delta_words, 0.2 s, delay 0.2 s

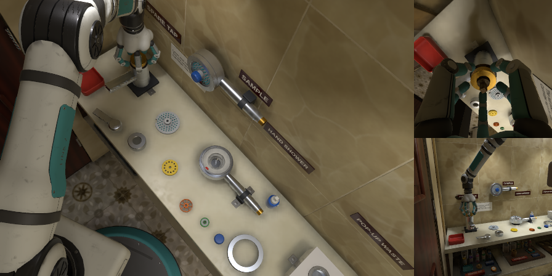R -130 936 666, 0 100 0, 72 0 -69, 58, tips 0 -37 147, 35 -12 147, 22 30 147, -22 30 147, -35 -12 147. Camera 1073, 9 92 39, 100 -10 0

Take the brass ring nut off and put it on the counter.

R right 1 cw 20 open 1i500500500m500500500r500500500l500499500
